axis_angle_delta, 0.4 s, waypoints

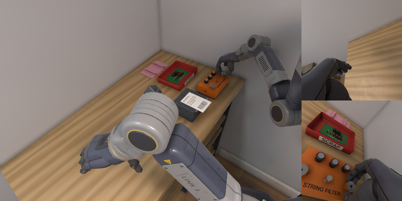R 279 -517 71, -1 0 -100, 79 -62 -1, 24, tips 16 28 124, 24 66 125, 6 67 125, -10 43 56, -22 42 51. L 553 154 277, 0 0 -100, -100 0 0, 96, tips 15 12 123, 21 -106 124, 4 -106 125, -13 -107 122, -28 -104 102. Base. Camera 377 324 697, 25 -66 -71, -96 -27 -9

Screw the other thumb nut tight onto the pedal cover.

right position: 0.1 -0.2 0.0; rotation: 0.00 -0.02 1.00 23.8; gripper: 2.5; thumb: 0.0 -0.1 0.0; index: 0.0 0.1 0.0; middle: 0.0 -0.1 0.0; ring: 0.0 -0.3 0.7; little: 0.1 -0.2 0.7
left position: 0.0 -0.1 0.0
base: 0.0 0.0 0.0
